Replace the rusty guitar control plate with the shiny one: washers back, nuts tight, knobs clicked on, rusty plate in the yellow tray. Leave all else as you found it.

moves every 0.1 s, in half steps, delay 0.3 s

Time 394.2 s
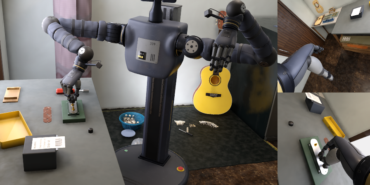C523 R432666603500600500441500419007t517530624i516560625m506545563r489543556l478542551e391599681 L580597556500600500545500589096t515512623i521394624m504394625r487393622l472396602e646601605

hold
hold
hold
Rt502510497i502490497
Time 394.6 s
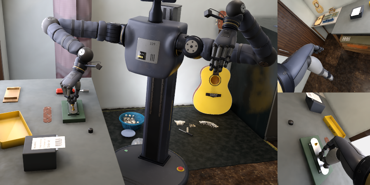C523 R432667604500600500441501419007t515530624i516560626m506545563r489543556l478542551e391600681 L580597556500600500545500589096t515512623i521394624m504394625r487393622l472396602e646601605

Rt500504499i500497499
Rt500499500i500501500
Rt500498500i499502500
Rt500497500i500503500
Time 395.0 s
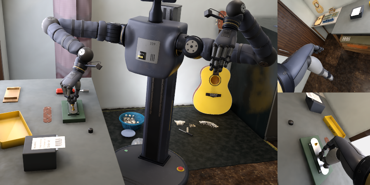C523 R432667604500600500441500419008t515530624i516560626m506545563r489543556l478542551e391600681 L580597556500600500545500589096t515512623i521394624m504394625r487393622l472396602e646601605

Rt500496500i499503500
Ri500503500
Rt501500500i500503500m500498503r500498503l500498504
Rt500501500m500499504r501497504l500499503
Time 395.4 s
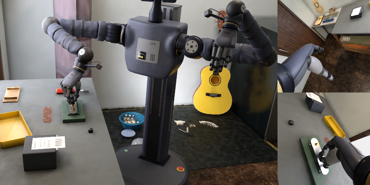C523 R432667604500600500441500419013t515527624i515563626m506545563r489543556l478542551e391600681 L580597556500600500545500589096t515512623i521394624m504394625r487393622l472396602e646601605

Rm500499507r500498506l501498506
R500498500t500501500m500500504r500500504
R500494500r500500503l500500503
R500490500m500500502r500500502l500500502
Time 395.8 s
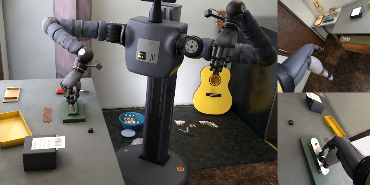C523 R432667604500600500441500419014t515526624i515566626m506544567r490540560l478540554e391600681 L580597556500600500545500589096t515512623i521394624m504394625r487393622l472396602e646601605

R499482503r500500502
R499478503m500500502r500500502
R501484502m500500502r500500502l501500501
R500494500m500500502l501500501
